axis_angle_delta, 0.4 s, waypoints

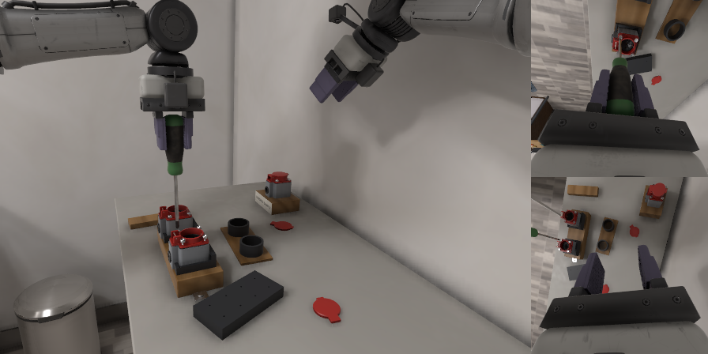R 294 -176 346, 29 60 -74, 91 -42 1, 50. L 111 46 258, -4 -3 -100, 69 -73 0, 29. Base. Camera -353 -271 372, 91 30 -30, 33 -94 4

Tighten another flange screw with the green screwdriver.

right position: 0.0 0.0 0.0
left position: 0.1 -0.2 0.1; rotation: 0.00 0.00 1.00 55.5; gripper: 0.0
base: 0.0 0.0 0.0
